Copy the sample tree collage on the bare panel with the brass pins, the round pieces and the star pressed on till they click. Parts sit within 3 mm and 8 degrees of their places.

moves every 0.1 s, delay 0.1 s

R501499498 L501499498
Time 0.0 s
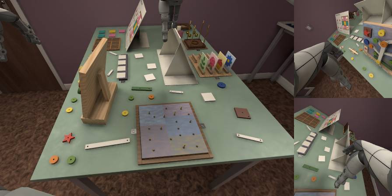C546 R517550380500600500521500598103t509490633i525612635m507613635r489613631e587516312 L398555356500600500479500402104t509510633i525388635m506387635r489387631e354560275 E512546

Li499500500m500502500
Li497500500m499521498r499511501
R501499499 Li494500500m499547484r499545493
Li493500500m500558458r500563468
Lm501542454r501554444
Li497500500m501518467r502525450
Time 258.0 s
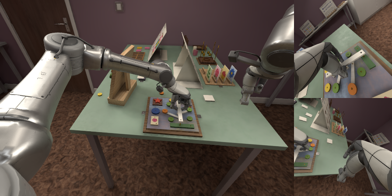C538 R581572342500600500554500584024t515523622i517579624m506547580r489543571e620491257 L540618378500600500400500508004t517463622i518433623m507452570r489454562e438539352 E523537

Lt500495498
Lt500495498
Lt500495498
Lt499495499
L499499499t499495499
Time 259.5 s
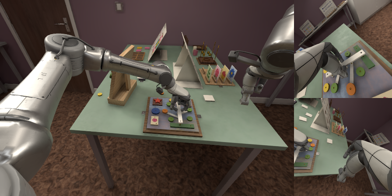C538 R581572342500600500554500584024t515523622i517579624m506547580r489543571e620491257 L540620378500600500400500508004t517463623i518433623m507452570r489454562e438540352 E523537

L501503499t499495498
L502503499t499495498
L501504499t499495498
L500504499t499495499
L499505499t499495499
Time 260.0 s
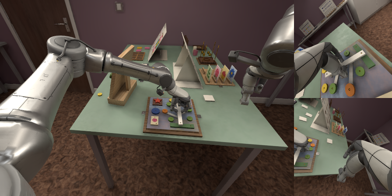C538 R581572342500600500554500584024t515523622i517579624m506547580r489543571e620491257 L541623378500600500400500508004t517463623i518433623m507452570r489454562e439542352 E523537

L500505499t499495499
L500505498t499495498
L500503498t499495498e505502501
Lt499495498i501504499
L499500499t499495498
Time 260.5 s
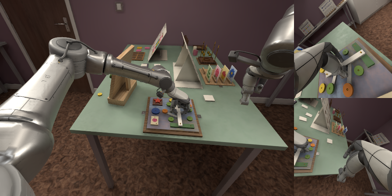C538 R581572342500600500554500584024t515523622i517579624m506547580r489543571e620491257 L541625378500600500400500508004t517463622i519433623m507452570r489454562e440542352 E523537

Lt499495498
Lt499495498
Lt499495499
L500499499500500501500t499497499i500504499
Lt500499500i500501500
L500498499t500501500i500499500
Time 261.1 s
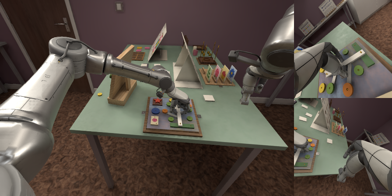C538 R581572342500600500554500584024t515523622i517579624m506547580r489543571e620491257 L541625378499600500400499508004t517463622i519433623m507452570r489454562e440542352 E523537

hold
L500497499t500501500i500499500
L500495498i500499500
L499491499501500499500t500503500i500497500
L498484502501496499500t499506500i499496500m500501503r500501503
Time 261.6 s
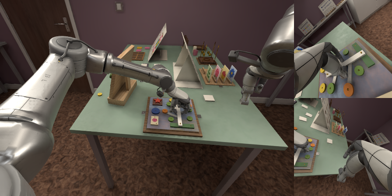C538 R581572342500600500554500584024t515523622i517579624m506547580r489543571e620491257 L541624378499600500400499508007t517464622i519431624m507452570r489454562e439541352 E523537

L497478506500491500500t500503500i499500500m500501506r500501505
L497481510500486500500t499505500i499498500m500501508r500501506
L496488513500482500500t499506500i499495500m499500506r500501505e501482497
L495494515500481500500t499508500i499493500m499500504r500501504e503483497
L495496515500481500500i499496500m500500503
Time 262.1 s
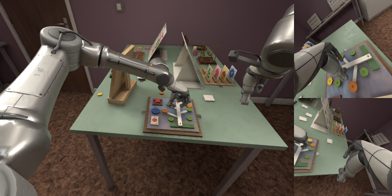C538 R581572342500600500554500584024t515523622i517579624m506547580r489543571e620491257 L539616383500600500401500486017t516472622i517425624m507453578r489456569e438532350 E523537

L495498514500481500500
L495498514501481500500r500500501
L495499514501481499500
L495499514500480499500
L495500514500480500500
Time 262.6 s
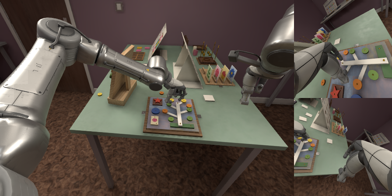C538 R581572342500600500554500584024t515523622i517579624m506547580r489543571e620491257 L536615392500600500413500450022t515476622i517422624m507453580r489457571e437532350 E523537

L495499515501481500500
L495499514501481500500
L495499514500481500500e507505502
L496499514500481500500
L496499514501481500500
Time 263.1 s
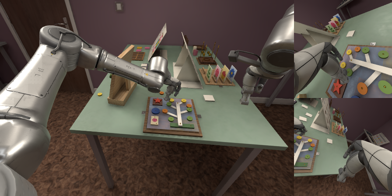C538 R581572342500600500554500584024t515523622i517579624m506547580r489543571e620491257 L534615400500600500435500424022t515476622i517422624m507453580r489457571e438535351 E523537

L495500514501481500500
L495499515500481500500
L495499515500481500500
L496499514501481501500
L495499514501481501500e518502502
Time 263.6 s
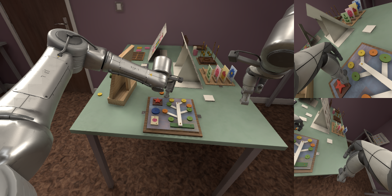C538 R581572342500600500554500584024t515523622i517579624m506547580r489543571e620491257 L531616408500600499462500407022t515476622i517422624m507453580r489457571e442538352 E523537

L495499515500481500500e518500501
L495499515500481500500
L495500516501480500500
L495500516501481501500
L494501516500481501500
